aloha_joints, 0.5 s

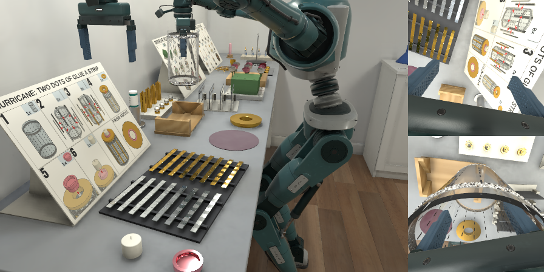R joints 101 4 -83 73 -82 101 -129, 471 43 258, 1 0 -100, 33 -94 0, 82. L joints 129 48 -132 50 -64 98 -96, 521 497 316, 0 1 -100, 100 -1 0, 110. Torso joints 369. Base. Camera 104 1245 459, 21 -89 -40, -97 -23 0
[2.255, 0.832, -2.306, 0.864, -1.120, 1.715, -1.679, 1.00, 1.766, 0.063, -1.442, 1.274, -1.430, 1.755, -2.244, 0.75, 0.369, 0.000, 0.000, 0.000]

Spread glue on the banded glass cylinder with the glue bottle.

[2.223, 0.812, -2.216, 0.931, -1.149, 1.719, -1.540, 0.65, 1.815, 0.170, -1.423, 1.581, -1.497, 1.700, -2.139, 1.00, 0.370, 0.000, 0.000, 0.000]
